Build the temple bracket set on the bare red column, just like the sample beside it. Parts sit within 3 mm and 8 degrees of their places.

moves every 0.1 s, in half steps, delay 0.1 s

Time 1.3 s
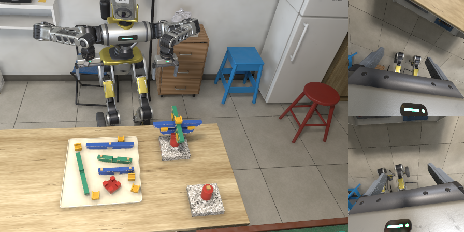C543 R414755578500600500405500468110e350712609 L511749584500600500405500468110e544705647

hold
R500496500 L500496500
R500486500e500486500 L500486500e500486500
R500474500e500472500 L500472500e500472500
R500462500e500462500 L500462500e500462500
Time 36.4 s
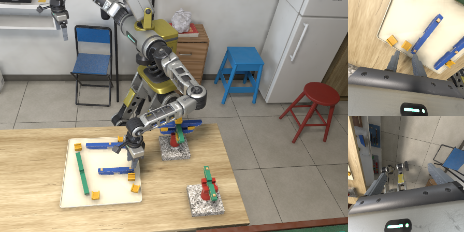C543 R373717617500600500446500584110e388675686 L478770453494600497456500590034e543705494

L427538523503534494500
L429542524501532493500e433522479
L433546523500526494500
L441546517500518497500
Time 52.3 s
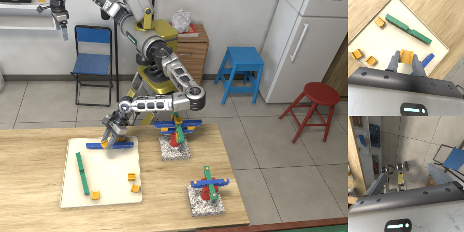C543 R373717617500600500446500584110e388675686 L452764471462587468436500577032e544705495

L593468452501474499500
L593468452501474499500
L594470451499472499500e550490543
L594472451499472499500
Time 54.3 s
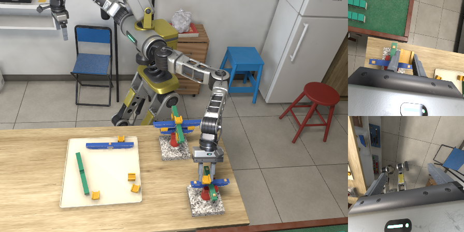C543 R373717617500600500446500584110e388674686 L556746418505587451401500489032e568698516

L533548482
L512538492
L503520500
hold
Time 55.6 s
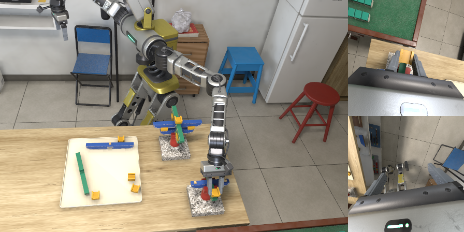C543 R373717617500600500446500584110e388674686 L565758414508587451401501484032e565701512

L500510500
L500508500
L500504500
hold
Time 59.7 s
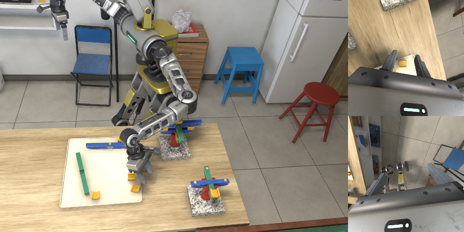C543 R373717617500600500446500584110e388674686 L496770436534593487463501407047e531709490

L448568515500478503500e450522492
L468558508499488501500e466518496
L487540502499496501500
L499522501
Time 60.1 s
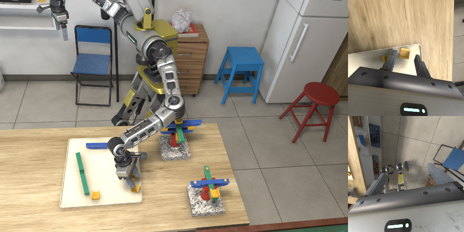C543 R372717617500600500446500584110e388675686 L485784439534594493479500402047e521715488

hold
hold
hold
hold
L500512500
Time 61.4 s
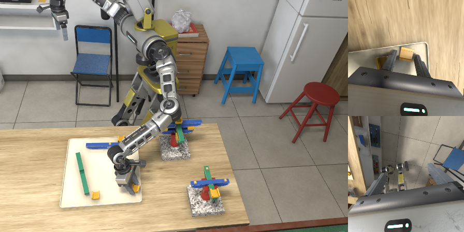C543 R373717617500600500446500584110e388675686 L485796439534594493479500402047e517720488

L500500500500500500460
L500500500500500500460
L500500500500500500460
L500500500500500500490
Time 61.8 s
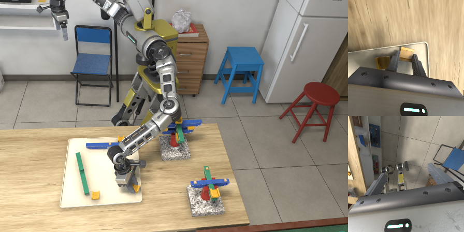C543 R373717617500600500446500584110e388675686 L485796439534594493479500402032e517720488

L500500500500500500490
L500500500500500500490
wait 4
L500484500
L503464500
L508438500500506500500
L517418499500512500500
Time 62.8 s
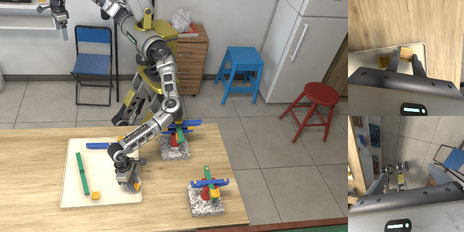C543 R373717617500600500446500584110e388675686 L485791439534594493478500402032e519718488

L535410497500522500500
L554412495500530500500
L571420494501534499500
L579428494501536499500
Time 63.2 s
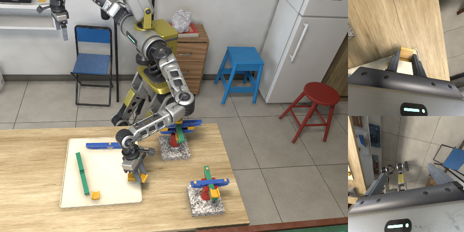C543 R373717617500600500446500584110e388675686 L494772439532594486461499408032e531710490

L587438494501536499500
L593448493500536500500
L597456495500538500500
L600462494501538499500e572474555
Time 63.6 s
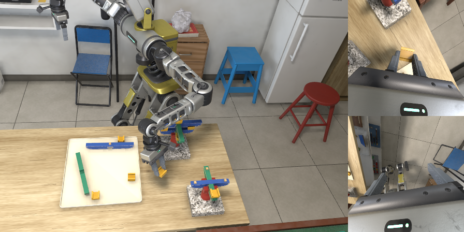C543 R373717617500600500446500584110e388675686 L514759437527594478437500422032e548702498

L600466494501536499500
L600472494500536500500
L603476494500536500500
L604480493500536500500
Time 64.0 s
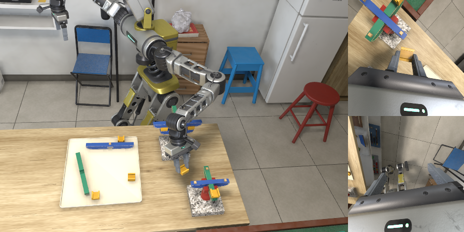C543 R373717617500600500446500584110e388675686 L538751436519594471416500445032e565696513

L606486494500538500500
L606490494500538500500
L605496496501536499500e523510534
L602504496500534497500
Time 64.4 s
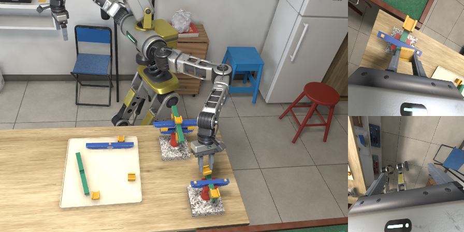C543 R373717617500600500446500584110e388675686 L559749435511594467406500467032e571694521

L593514496499528499500
L578522498500518500500
L548528498
L518528498
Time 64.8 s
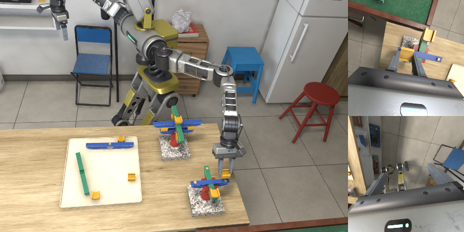C543 R373717617500600500446500584110e388675686 L577752434506594466401500484032e574698525

L503518500
hold
L500500500500502500500
hold
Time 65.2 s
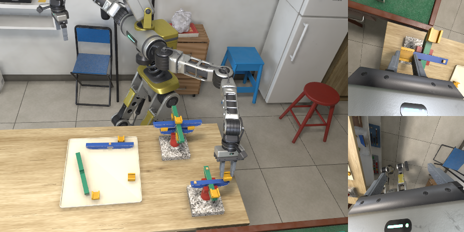C543 R373717617500600500446500584110e388675686 L578756434506594466401500484032e574699525

hold
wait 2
L500504500
L500508500
L500508500
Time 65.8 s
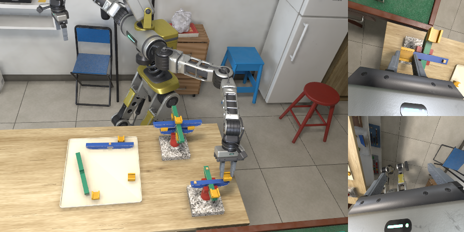C543 R373717617500600500446500584110e388675686 L578756434506594466401500485032e574699525

L500508500
L500508500
L500510500
L500510500
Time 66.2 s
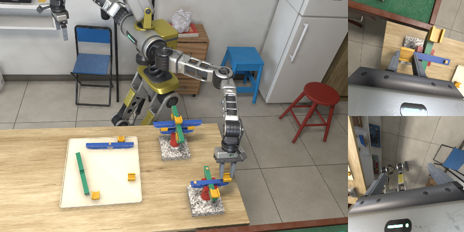C543 R373717617500600500446500584110e388674686 L578758434506594466401500485032e574700525

L500508500
hold
hold
L499500499
hold
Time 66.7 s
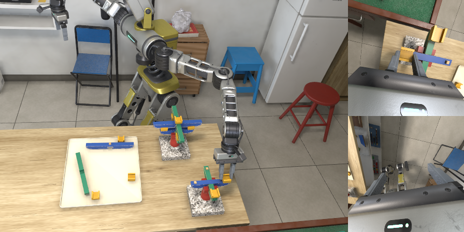C543 R373717617500600500446500584110e388675686 L578759434506594466401500485032e573700525

hold
hold
L500500500500500500510
L500500500500500500509
hold
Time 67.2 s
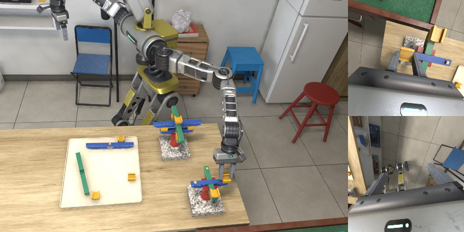C543 R373717617500600500446500584110e388675686 L578759434506594466401500485042e573700524

hold
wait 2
L500484500
L497466500
L476450505501508499500
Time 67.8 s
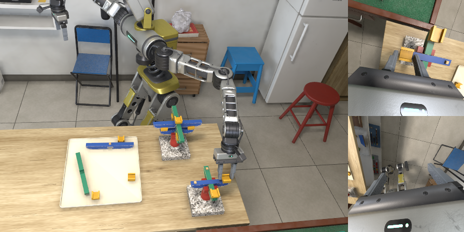C543 R373717617500600500446500584110e388675686 L578758434506594466401500485041e573700524

L451448509504516498500
L431464513506524500500
L424488514507532501500
L423504516507536501500
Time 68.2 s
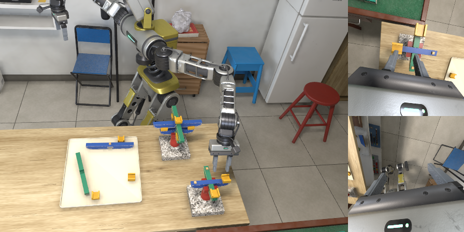C543 R372717617500600500446500584110e388674686 L569748436503595468400501496041e574697525

L421512515508536500506
L424514514508536500500
L426518516508536500500
L426520516507536498500
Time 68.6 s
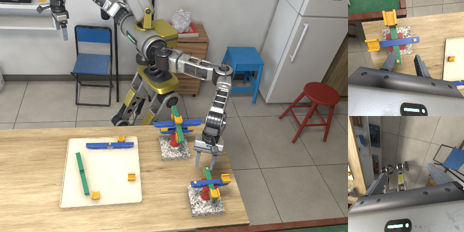C543 R373717617500600500446500584110e388674686 L552750439495596474403501522047e573697523

L427522514508536497500
L430524514508536497500
L430526514508536497500
L430526514507536495500
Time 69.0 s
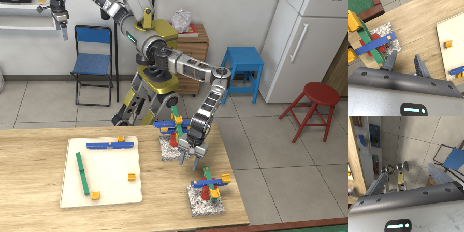C543 R373717617500600500446500584110e388674686 L536755442491598481412501548047e570697519

L431526516507534495500
L431528516506534497500e479512473
L433528514506536497500e475516468
L433528514505536494500
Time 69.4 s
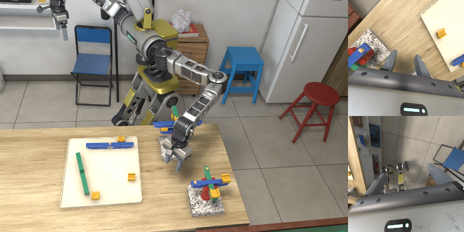C543 R373717617500600500446500584110e388674686 L521761446490599489428500569047e565699512

L433530514504536493500
L434532513504536493500
L434534513505536494500
L437534513504534493500
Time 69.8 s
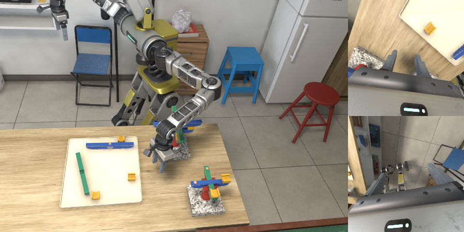C543 R373717617500600500446500584110e388674686 L506767449493600495450501587047e558701505

L437534513503534494500
L437536513503536494500
L437540513501534493500
L437546513501528493500
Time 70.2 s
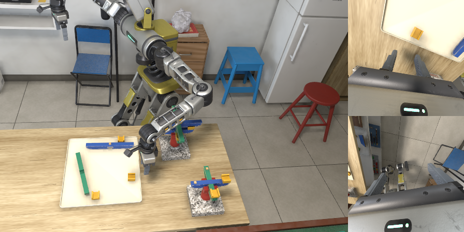C543 R373717617500600500446500584110e388674686 L492775451497600499475500597047e548704497

L441548511501522496500
L461542507
L482534502500504500500
L494518500
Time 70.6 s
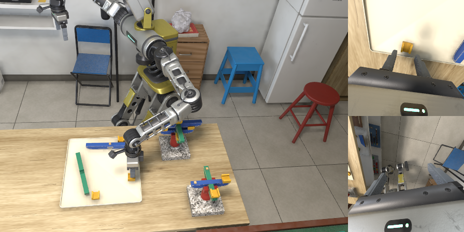C543 R372717617500600500446500584110e388674686 L480786454501600501491500600047e536708491

L500506500
hold
hold
hold
L500512500
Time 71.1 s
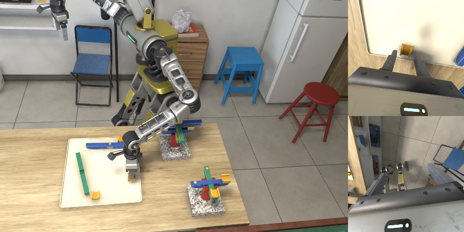C543 R373717617500600500446500584110e388674686 L480787454500600500491500600047e536708491

L500526500
L501534501
L501534501
L500528500
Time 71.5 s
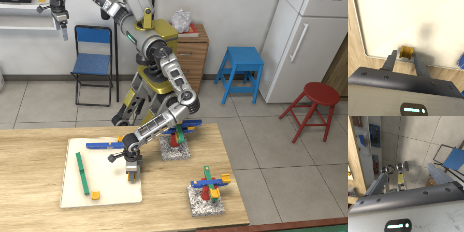C543 R373717617500600500446500584110e388674686 L480792454500600501491500600047e535709491

L500520500
L500510500
hold
L500500500
